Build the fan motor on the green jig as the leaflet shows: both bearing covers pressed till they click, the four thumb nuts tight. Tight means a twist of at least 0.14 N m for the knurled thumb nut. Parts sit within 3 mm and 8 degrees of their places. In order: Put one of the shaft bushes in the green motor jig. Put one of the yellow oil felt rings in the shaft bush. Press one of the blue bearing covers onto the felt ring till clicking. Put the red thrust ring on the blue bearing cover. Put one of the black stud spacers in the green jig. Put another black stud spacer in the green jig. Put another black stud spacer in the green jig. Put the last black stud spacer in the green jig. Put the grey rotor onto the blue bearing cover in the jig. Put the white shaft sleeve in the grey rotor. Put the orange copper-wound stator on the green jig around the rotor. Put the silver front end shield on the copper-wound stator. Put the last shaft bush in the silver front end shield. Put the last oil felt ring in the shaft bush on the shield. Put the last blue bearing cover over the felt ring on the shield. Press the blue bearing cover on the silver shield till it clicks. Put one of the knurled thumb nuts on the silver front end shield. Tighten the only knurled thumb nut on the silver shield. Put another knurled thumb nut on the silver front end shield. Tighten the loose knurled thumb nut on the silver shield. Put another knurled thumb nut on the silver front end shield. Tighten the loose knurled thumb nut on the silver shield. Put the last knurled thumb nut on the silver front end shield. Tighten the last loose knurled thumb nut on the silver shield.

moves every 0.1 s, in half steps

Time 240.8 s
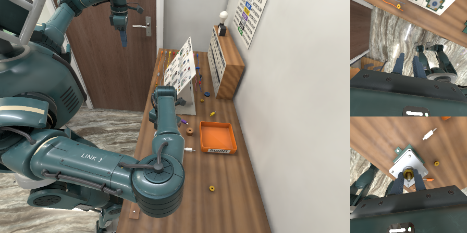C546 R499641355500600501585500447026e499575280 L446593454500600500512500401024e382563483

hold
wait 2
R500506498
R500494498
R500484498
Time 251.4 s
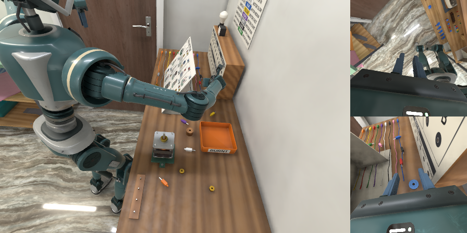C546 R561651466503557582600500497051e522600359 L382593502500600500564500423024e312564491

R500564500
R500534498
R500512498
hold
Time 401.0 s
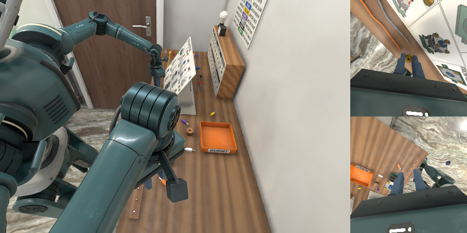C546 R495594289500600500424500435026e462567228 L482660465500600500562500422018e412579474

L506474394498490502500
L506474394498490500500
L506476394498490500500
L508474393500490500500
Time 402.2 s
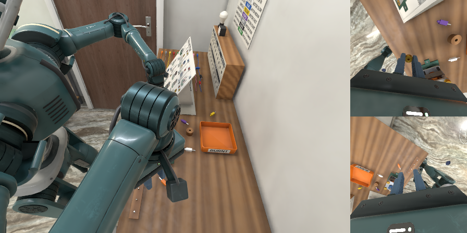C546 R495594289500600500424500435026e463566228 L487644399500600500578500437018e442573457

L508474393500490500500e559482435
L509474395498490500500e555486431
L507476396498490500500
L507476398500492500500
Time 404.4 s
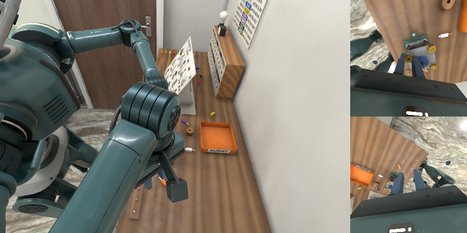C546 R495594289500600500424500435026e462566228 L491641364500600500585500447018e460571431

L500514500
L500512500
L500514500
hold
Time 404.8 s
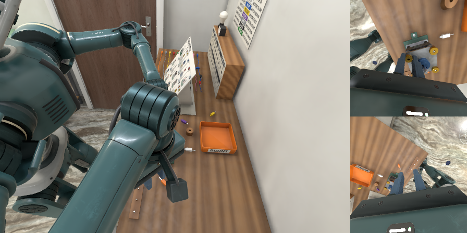C546 R495594289500600500424500435026e462566228 L491644364500600500585500447018e460573431

hold
hold
L500502500500544500500
L500502500500588500500
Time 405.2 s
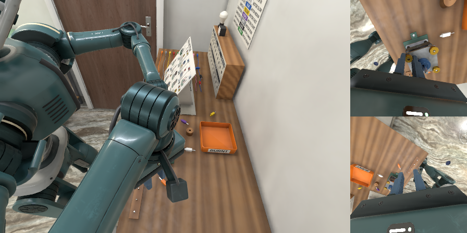C546 R495594289500600500424500435026e462566228 L491644364500600500578500437018e460573431

L500502500500606498500
L500502500500608498500
L500502500500608498500e500500500
L500502500500608498500
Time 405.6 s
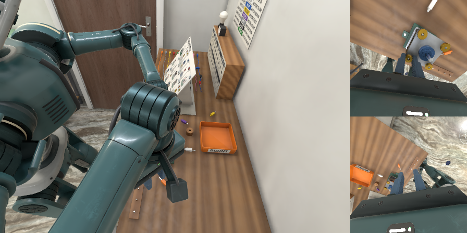C546 R495594289500600500424500435026e462566228 L491644364500600500510500401018e461574431

L500502500500608498500
L500502500500608498500
L500502500500608500500
L500502500500608500500
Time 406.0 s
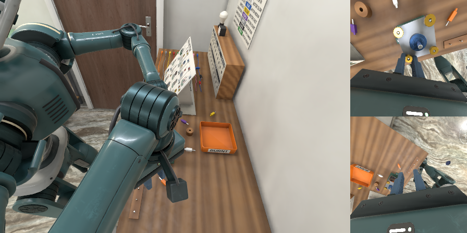C546 R495594289500600500424500435026e462566228 L491644364500600500436500423018e460574431

L500502500500606498500
L500502500500606498500e500498500
L500502500500608498500
L500502500502608498500
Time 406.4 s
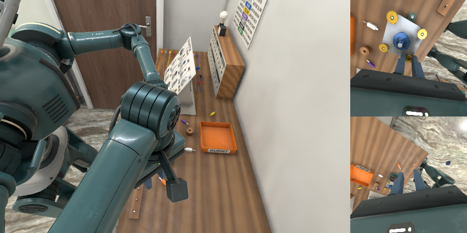C546 R495594289500600500424500435026e462566228 L491644364500600500400500491018e460574431

L500502500502608498500
L500502500500608500500
L500502500500608500500
L500502500500606498500
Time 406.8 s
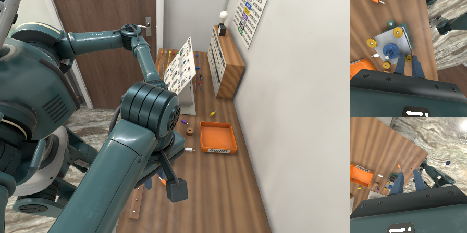C546 R495594289500600500424500435026e462566228 L491644364500600500424500565018e460575431

L500502500500606498500
L500502500500608498500
L500502500500608498500
L500502500500608498500e500498500
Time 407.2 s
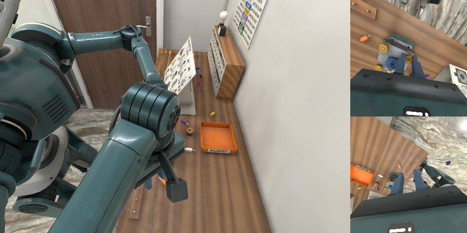C546 R495594289500600500424500435026e462566228 L491644364500600500493500600018e460576431

L500502502500608498500
L500502502500608498500
L500502502502608500500
L500502502502600500500
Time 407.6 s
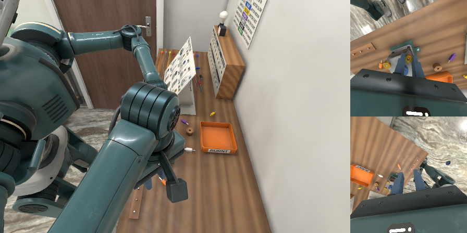C546 R495594289500600500424500435026e462566228 L491644364500600500566500575018e460576431

L500502502500562500500
L500502502500524500500
hold
hold
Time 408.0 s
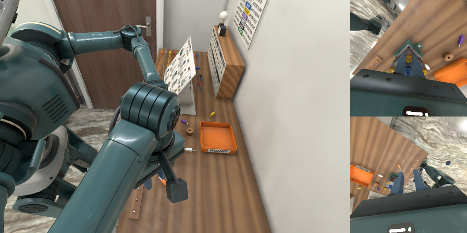C546 R495594289500600500424500435026e462566228 L491644364500600500585500553018e460576431

L500502502500486500515
L500502502500470500507
L500502500500436500500
L500498498500406500500
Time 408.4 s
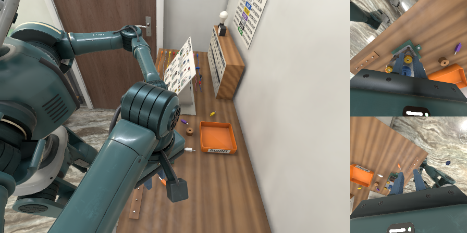C546 R495594290500600500424500435026e462566228 L491644364500600500570500572025e460576432

L500498498500392500500
L500500500500388502500
L500500500500388502500
L500500500500388500500
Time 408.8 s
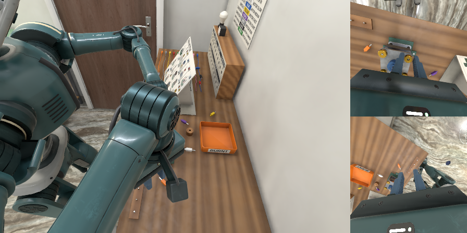C546 R495594289500600500424500435026e462566228 L491644364500600500496500600025e460576431

L500500498500388500500
L500500500498388500500e500484498
L500500500498388500500
L500498500500388502500
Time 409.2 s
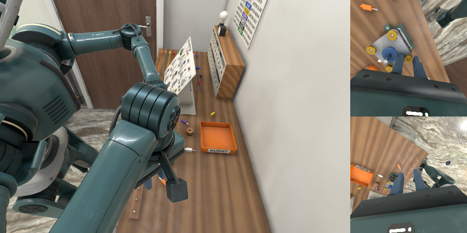C546 R495594289500600500424500434026e463567228 L491644364500600500424500565025e460575431

L500498500500388502500
L502500500500390500500
L502502500500390500500
L500502500498388500500
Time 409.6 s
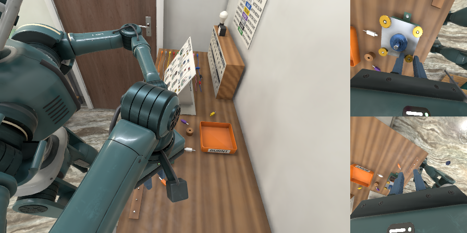C546 R495594289500600500424500434026e463567228 L491644364500600500401500489025e461574431

L500500500498388502500
L500500500500388502500
L500500500500388502500
L500500500500388500500
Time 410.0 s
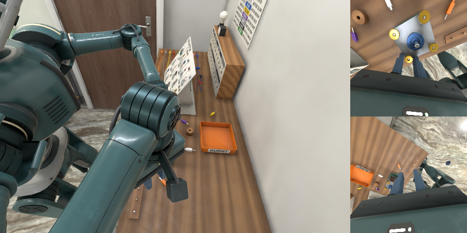C546 R495594289500600500424500435026e463567228 L491644364500600500441500419025e461575431

L500500500500388500500e500492500
L500500502500388500500
L500500500500390502500
L500500500500390502500
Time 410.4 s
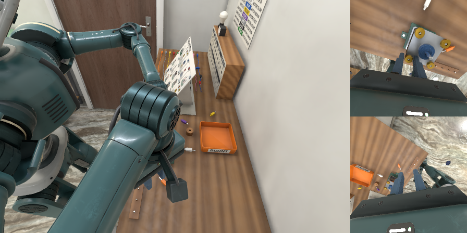C546 R495594289500600500424500435026e462566228 L491644364500600500519500402025e461574431

L500500500500388500500
L500500502500388500500e500492500
L500500502500388502500
L500500500500388502500
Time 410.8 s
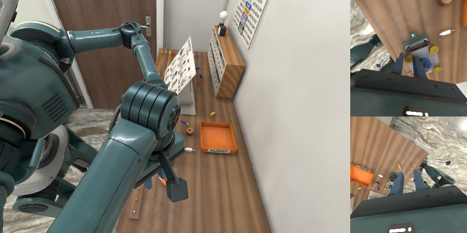C546 R495593289500600500424500435026e462565228 L491644364500600500579500439025e461573431

L498502500500388502500
L500500500500396500500
L500498500500434500500
L500500500500476500500
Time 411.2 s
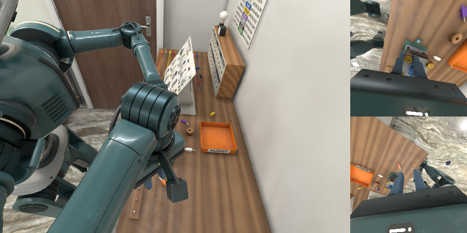C546 R495594289500600500424500435026e462565228 L491644364500600500599500514025e461573431

hold
hold
L500500500500512500483
L500500500500528500500
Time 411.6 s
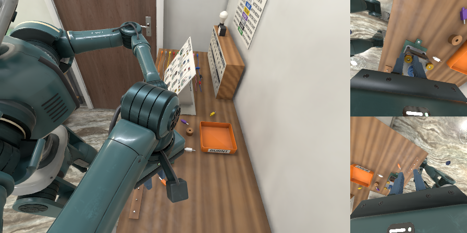C546 R495594289500600500424500435026e462565228 L491644364500600500599500512020e461573431

L500500500500562500500
L500500500500594500500
L500500500500608498500
L500500500500612498500
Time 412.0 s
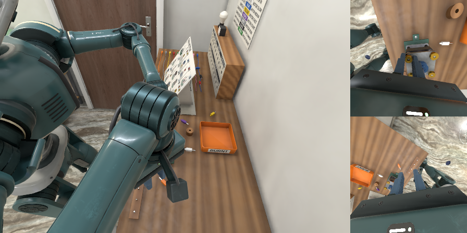C546 R495594289500600500424500435026e462565228 L491644364500600500589500454019e461573431

L500500500500612498500
R500500500 L500500500500612498500
L500500500500612498500
L500500500500612498500
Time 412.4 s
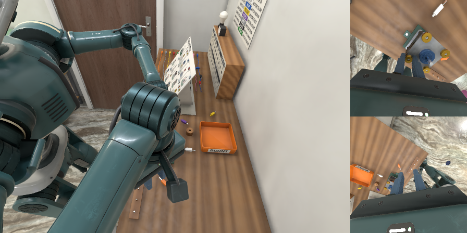C546 R495594289500600500424500435026e462565228 L491644364500600500526500404019e461574431

L500500500500612498500
L500500500500612498500
L500500500500612500500
L500500500500612500500
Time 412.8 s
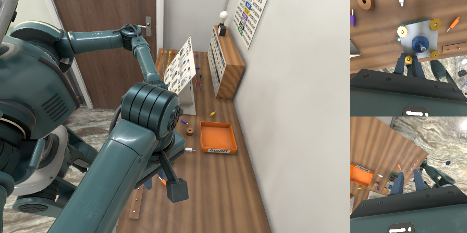C546 R495594289500600500424500435026e462565228 L491644364500600500447500415019e461575431

L500500500500612498500
L500500500500610498500
L500500502500610498500
L500500502500612498500
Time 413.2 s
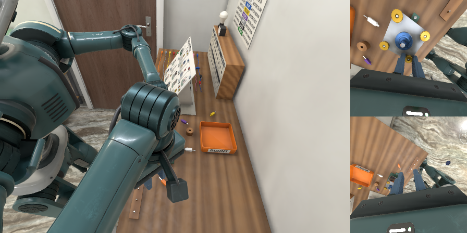C546 R495594289500600500424500435026e462565228 L491644364500600500402500481019e461576431

L500500502502612498500
L500500502502612498500
L500500502500612498500
L500500502500612498500
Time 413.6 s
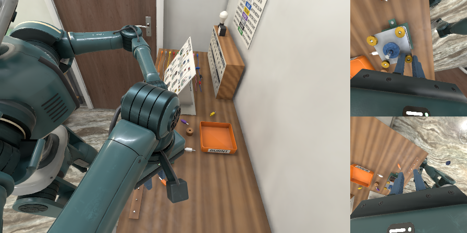C546 R495594289500600500424500435026e462565228 L491644364500600500419500559019e461576431

L500500502500612498500
L500500502500612498500
L500500502500612498500
L500500502500612498500
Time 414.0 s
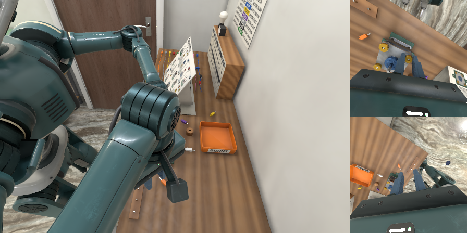C546 R495594289500600500424500435026e462565228 L491644364500600500489500599019e460576431

L500500502500612498500
L500500502500612498500
L500500502500612498500
L500500500500604498500e500486498
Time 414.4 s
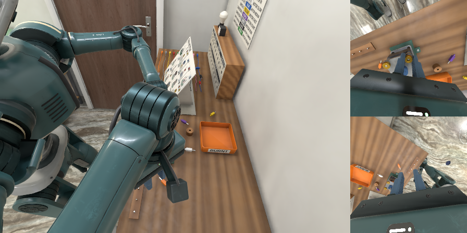C546 R495594289500600500424500435026e462565228 L491644364500600500566500576019e460577432

L500500500500566498500
hold
L500500500502504500500
hold
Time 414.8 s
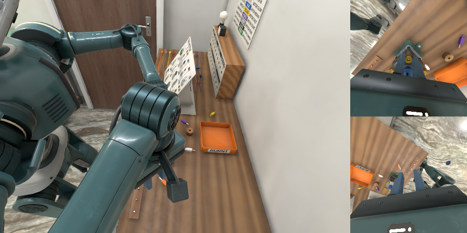C546 R495594289500600500424500435026e462566228 L491644364500600500585500553019e460575431

hold
L500500500500488500514
L500500500500470500506
L500500500500438500500
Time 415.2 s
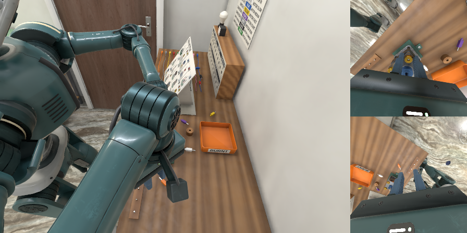C546 R495594289500600500424500435026e462566228 L491644364500600500579500562025e460575431

L500500500500408500500
L500500500500392500500
L500500500500388502500
L500500500500388502500
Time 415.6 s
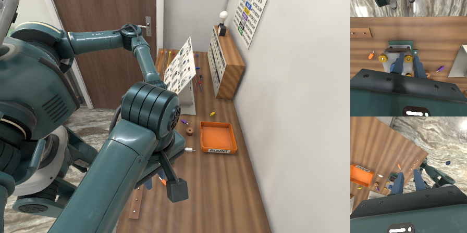C546 R495594289500600500424500435026e462566228 L491644364500600500517500599025e460575431

L500500500500388500500
L500500500500388500500e500494500
L500500498498388500500
L500500498498390500500
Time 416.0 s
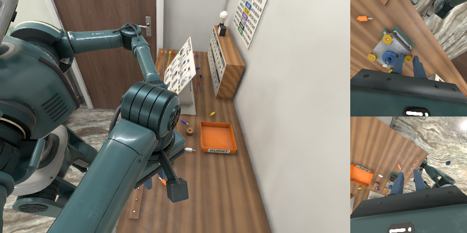C546 R495594289500600500424500435026e462565228 L491644364500600500439500579025e461574431

L500500500498390502500
L500498500500388502500
L500500500500388502500
L502500500500388500500
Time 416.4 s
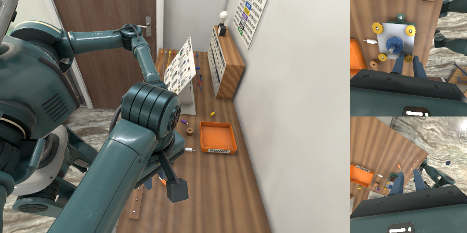C546 R495594289500600500424500435026e462565228 L491644364500600500400500509025e461575431

L502500502500388500500
L500500500500388500500
L500500500500388502500
L500500500500390502500
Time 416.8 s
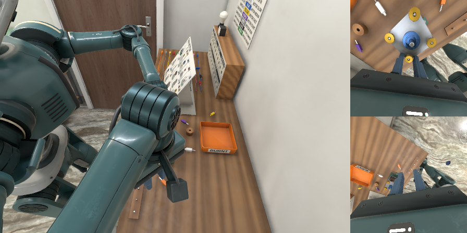C546 R495594289500600500424500435026e462565228 L491644364500600500419500441025e461575431

L500500500500390500500
L500500500500388500500
L500500500500388500500
L500500502500388500500
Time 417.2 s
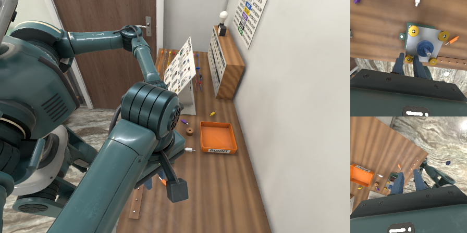C546 R495594289500600500424500435026e462565228 L491644364500600500499500400025e461576431

L500500500500388500500
L500500500498388502500e500478498
L500500500498390502500
L500498500500390502500
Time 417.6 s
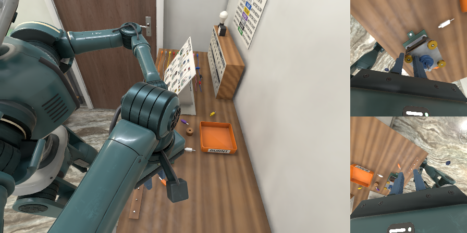C546 R495594289500600500424500435026e462566228 L491644364500600500572500431025e460573431

L498500500500388502500
L500500500500388500500
L500500502500396500500
L500500500500434502500
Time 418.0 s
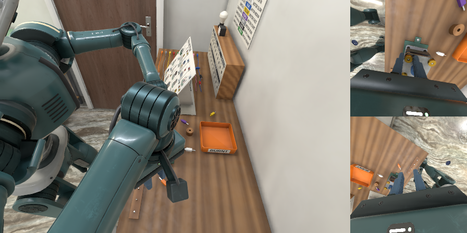C546 R495594289500600500424500435026e462566228 L491644364500600500600500504025e460573431

hold
L500500500500496500500
hold
hold
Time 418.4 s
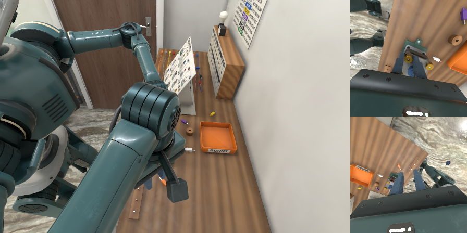C546 R495594289500600500424500435026e462566228 L491644364500600500599500515025e461573431

L500500500500512500483
L500500500500530500500
L500500500500562500500
L500500500500594498500
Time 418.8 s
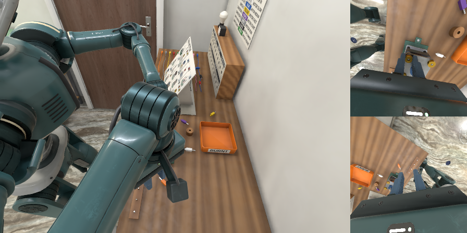C546 R495594289500600500424500435026e462566228 L491644364500600500600500491018e461573431

L500500500500608498500
L500500500500612498500
L500500500500612498500
L500500500500612498500e502496498
